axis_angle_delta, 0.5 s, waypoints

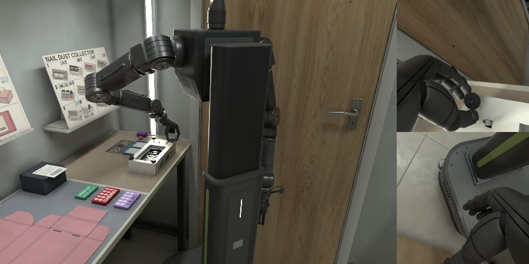R 0 -291 511, 28 -49 -82, -41 71 -57, 81, tips 13 -10 103, 18 89 104, 3 90 105, -11 90 102, -24 88 86. L 355 43 837, -1 2 -100, -2 100 2, 23, tips 12 -22 104, 19 -57 105, 5 -57 105, -8 -34 52, -18 -33 47. Base. Camera -882 588 1400, 81 -46 -36, -48 -88 2

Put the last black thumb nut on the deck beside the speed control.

right position: 0.0 0.0 0.0; thumb: 0.0 0.0 0.0
left position: 0.0 -0.2 0.2; rotation: -0.01 -0.01 1.00 66.6; gripper: 2.3; thumb: 0.0 0.0 0.0; index: 0.1 0.0 0.0; middle: 0.0 0.0 0.0; ring: 0.0 0.0 0.2; little: 0.0 0.0 0.1
